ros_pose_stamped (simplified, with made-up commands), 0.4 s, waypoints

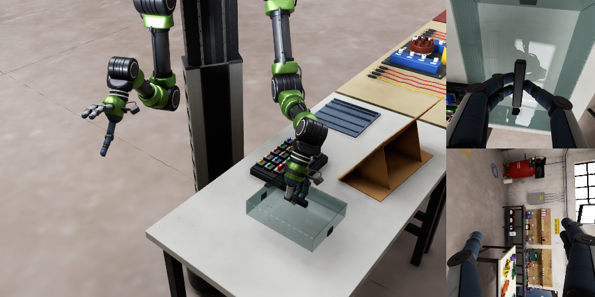R 504 -469 1258, 85 -49 -17, 15 -8 99, 126, tips 0 -75 146, 12 74 147, -12 74 147. L 654 100 995, -4 5 -100, 57 -82 -6, 10, tips 0 11 145, 12 -16 146, -12 -16 146. Base. Camera 1644 -333 1966, -80 16 -58, 23 97 -4
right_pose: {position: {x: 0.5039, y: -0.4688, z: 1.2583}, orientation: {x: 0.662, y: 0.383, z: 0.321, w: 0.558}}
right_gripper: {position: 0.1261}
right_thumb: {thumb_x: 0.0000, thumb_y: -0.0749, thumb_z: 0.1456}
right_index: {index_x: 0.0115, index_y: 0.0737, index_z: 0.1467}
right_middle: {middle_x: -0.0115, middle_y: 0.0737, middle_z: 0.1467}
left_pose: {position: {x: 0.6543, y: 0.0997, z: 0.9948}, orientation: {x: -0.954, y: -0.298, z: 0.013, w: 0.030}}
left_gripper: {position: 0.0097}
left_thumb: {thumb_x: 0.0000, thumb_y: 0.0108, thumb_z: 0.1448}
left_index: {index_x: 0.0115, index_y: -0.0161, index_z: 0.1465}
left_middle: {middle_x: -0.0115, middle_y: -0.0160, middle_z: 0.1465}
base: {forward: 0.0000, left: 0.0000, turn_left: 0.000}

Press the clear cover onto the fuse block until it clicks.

right_pose: {position: {x: 0.5031, y: -0.4656, z: 1.2598}, orientation: {x: 0.661, y: 0.383, z: 0.321, w: 0.559}}
right_thumb: {thumb_x: 0.0000, thumb_y: -0.0748, thumb_z: 0.1456}
right_index: {index_x: 0.0115, index_y: 0.0736, index_z: 0.1468}
right_middle: {middle_x: -0.0115, middle_y: 0.0736, middle_z: 0.1468}
left_pose: {position: {x: 0.6535, y: 0.1024, z: 0.9958}, orientation: {x: -0.954, y: -0.298, z: 0.013, w: 0.029}}
left_gripper: {position: 0.0000}
left_thumb: {thumb_x: 0.0000, thumb_y: -0.0133, thumb_z: 0.1314}
left_index: {index_x: 0.0115, index_y: 0.0042, index_z: 0.1380}
left_middle: {middle_x: -0.0115, middle_y: 0.0042, middle_z: 0.1380}
base: {forward: 0.0031, left: -0.0114, turn_left: 0.002}
